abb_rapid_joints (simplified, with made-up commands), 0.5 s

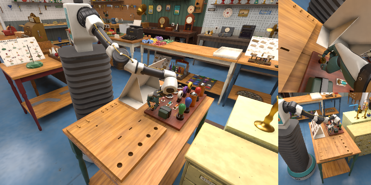R joints 15 52 47 77 -104 -135, 251 -569 32, 0 0 -100, -20 98 0, 14, tips 11 27 124, 21 68 126, 7 45 66, -10 42 58, -22 41 53. Torso joints 445. Base. Camera -213 -1184 597, 43 74 -51, 87 -49 1
MoveAbsJ [15.0,51.6,46.6,76.6,-103.6,-135.0], v10, fine, tool0;
g_MoveTo 14.5;
Set_thumb [11.2,27.4,124.2];
Set_index [20.9,68.5,125.8];
Set_middle [6.7,45.3,65.8];
Set_ring [-9.8,42.0,58.2];
Set_little [-21.8,40.6,53.0];
Set_torso [445.2];
Set_base [0.0,0.0,0.0];

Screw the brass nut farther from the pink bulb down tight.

g_MoveTo 0.0;
Set_thumb [9.5,45.8,122.4];
Set_index [23.9,49.6,121.9];
Set_middle [6.7,45.3,67.8];
Set_ring [-9.8,42.0,59.9];
Set_little [-21.4,40.7,55.2];
